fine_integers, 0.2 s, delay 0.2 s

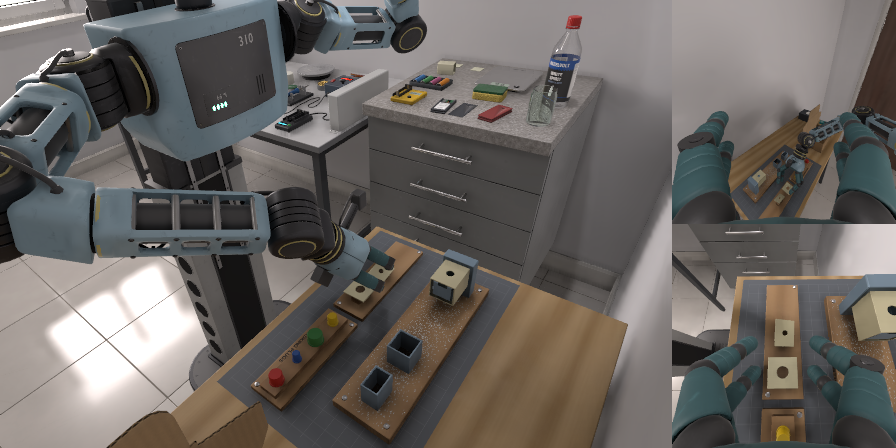R 445 -70 69, 1 62 -78, 100 -1 1, 53, tips 18 -35 131, 19 34 131, -19 35 131, -19 -35 131. L 342 116 515, 60 -79 -9, -80 -60 4, 112, tips 19 66 131, 19 -66 131, -19 -66 131, -19 66 131. Base. Camera 748 -482 534, -53 61 -59, 79 61 -7
44476,-7022,6852,-18410,-18335,-6464,5288,1844,-3474,13071,1857,3433,13087,-1857,3457,13082,-1857,-3456,13079,34214,11636,51479,17593,-8372,15790,11170,1857,6612,13103,1857,-6615,13100,-1857,-6615,13100,-1857,6615,13100,0,0,0

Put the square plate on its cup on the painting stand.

44192,-7085,6645,-18272,-18366,-6479,5362,1844,-3534,13069,1857,3495,13088,-1857,3491,13085,-1857,-3537,13082,34247,11661,51459,17600,-8373,15799,11170,1857,6612,13103,1857,-6616,13100,-1857,-6616,13100,-1857,6616,13100,1,-5,0
